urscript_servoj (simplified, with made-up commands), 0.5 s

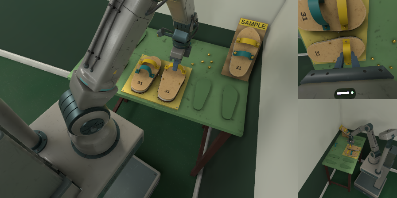R joints 27 29 22 115 -16 39 -97, 506 -69 73, 0 0 -100, 98 21 0, 21. Torso joints 479. Base. Camera -94 -294 700, 50 29 -82, 55 -84 3
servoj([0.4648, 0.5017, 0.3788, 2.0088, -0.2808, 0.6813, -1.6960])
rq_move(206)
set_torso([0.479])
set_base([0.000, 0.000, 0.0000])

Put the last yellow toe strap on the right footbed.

servoj([0.4554, 0.5269, 0.3656, 2.0174, -0.2965, 0.6483, -1.6842])
rq_move(229)
set_base([0.000, 0.000, 0.0001])
